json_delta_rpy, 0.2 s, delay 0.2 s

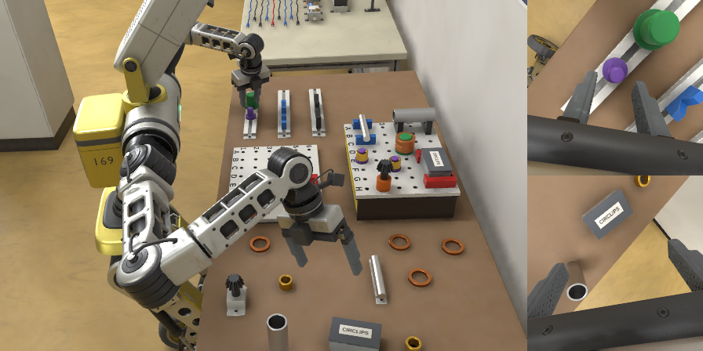R 378 -456 225, 28 -20 -94, 72 -61 34, 110. L 300 414 83, -8 19 -98, 92 38 0, 39. Base. Camera 230 -1144 976, 5 79 -61, 99 -11 -6

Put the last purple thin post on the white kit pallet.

{"left": {"position": {"x": -0.2, "y": 2.1, "z": -13.4}}}
